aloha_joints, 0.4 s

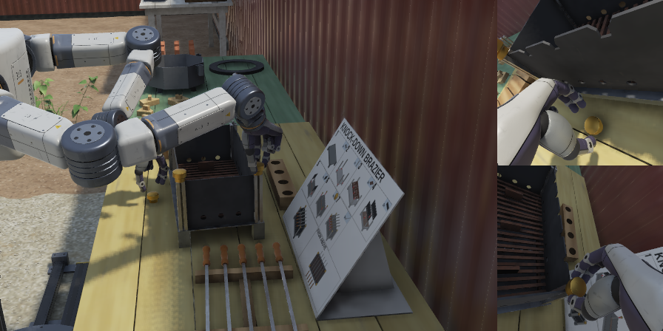R joints 78 40 -68 70 97 -69 -35, 667 -199 191, 1 0 -100, 50 87 1, 22, tips 15 28 124, 25 65 125, 5 65 125, -10 43 56, -22 41 51. L joints 92 7 -115 116 65 -101 157, 409 34 56, 0 0 -100, -71 -70 0, 46, tips 15 -16 124, 24 -77 125, 6 -78 126, -10 -40 66, -21 -39 59. Torso joints 658. Base. Camera 501 -1454 732, 11 91 -39, 99 -12 -2
[1.597, 0.130, -2.013, 2.027, 1.133, -1.763, 2.737, 0.48, 0.015, -0.016, 0.124, 0.024, -0.077, 0.125, 0.006, -0.078, 0.126, -0.010, -0.040, 0.066, -0.021, -0.039, 0.059, 1.369, 0.693, -1.188, 1.227, 1.689, -1.198, -0.606, 0.23, 0.015, 0.028, 0.124, 0.025, 0.065, 0.125, 0.005, 0.065, 0.125, -0.010, 0.043, 0.056, -0.022, 0.041, 0.051, 0.658, 0.000, 0.000, 0.000]

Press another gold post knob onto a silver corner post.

[1.599, 0.130, -2.011, 2.030, 1.136, -1.765, 2.738, 0.48, 0.015, -0.016, 0.124, 0.024, -0.077, 0.125, 0.006, -0.078, 0.126, -0.010, -0.040, 0.066, -0.021, -0.039, 0.059, 1.378, 0.693, -1.186, 1.229, 1.688, -1.219, -0.597, 0.08, 0.018, 0.058, 0.112, 0.022, 0.049, 0.120, 0.005, 0.051, 0.119, -0.010, 0.043, 0.055, -0.021, 0.041, 0.051, 0.657, 0.000, 0.000, 0.000]
